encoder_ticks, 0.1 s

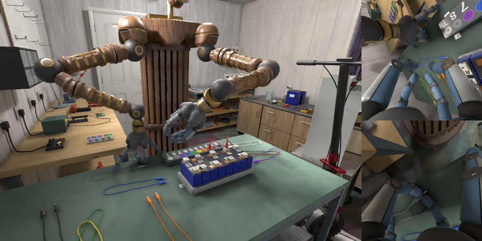R joints 67 81 -136 134 48 -66 59, 376 -283 1, 0 -1 -100, 93 36 0, 6, tips 0 -13 162, 135 -1 167, 0 13 161, -139 0 163. L joints 25 78 -98 96 116 -56 -17, 561 -162 222, -35 -62 -71, -37 78 -50, 30, tips 0 25 179, 25 0 179, 0 -25 179, -25 0 179. Torso joints 441. Base. Camera 1236 -364 529, -89 32 -33, 34 94 1
2814,2972,496,3570,2593,1297,2715,6,0,-13,162,135,-1,167,0,13,161,-139,0,163,2336,2936,933,3141,3366,1411,1859,30,0,25,179,25,0,179,0,-25,179,-25,0,179,441,0,0,2048

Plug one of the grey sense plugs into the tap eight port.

2814,2973,497,3569,2596,1299,2714,0,0,-4,155,127,0,172,0,-1,151,-131,0,169,2336,2936,933,3140,3366,1411,1859,30,0,24,179,26,0,179,0,-25,179,-25,0,179,440,0,0,2048
